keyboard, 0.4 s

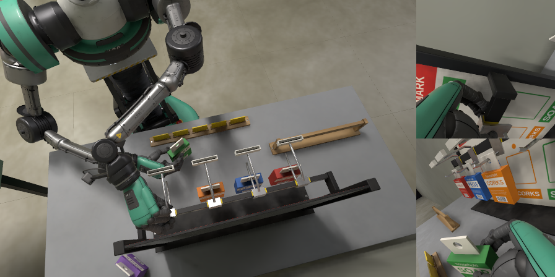R -130 758 260, 63 47 62, 69 1 -72, 22, tips 14 25 124, 24 62 126, 7 62 126, -9 40 59, -21 40 53. L -118 605 46, 59 80 -8, -12 19 97, 18, tips 14 -27 124, 24 -59 125, 7 -59 126, -10 -43 56, -22 -42 51. Base. Camera 1605, -3 92 39, 100 3 0

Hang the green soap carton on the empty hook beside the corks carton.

R> a10 r34 s50 e15 x14 ring -1 2 -2 little 0 1 -2 L> a16 r22 w6 z21 thumb 1 9 0 index 0 -12 0 middle 0 -12 0 ring 0 1 6 little 1 2 5
